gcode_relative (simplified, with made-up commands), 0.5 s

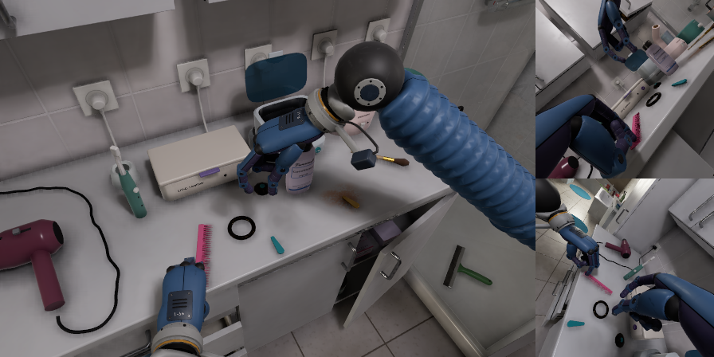R 619 46 149, 3 3 -100, 57 82 4, 0, tips 21 51 143, 23 91 142, 7 34 81, -9 31 71. L 595 220 16, 52 -24 -82, -74 35 -58, 0, tips 22 -47 90, 15 -43 143, 7 -35 80, -9 -31 70. Camera 301 267 599, 57 -35 -74, -52 -86 1

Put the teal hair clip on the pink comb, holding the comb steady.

T1 G91 G1 X-9.2 Y-11.6 Z-57.5 A-0.3 B-0.4 C20.3 S0.0
T2 G91 G1 X0.0 Y-0.3 Z-1.3
T2 M100 (index) -0.1 1.2 -0.8
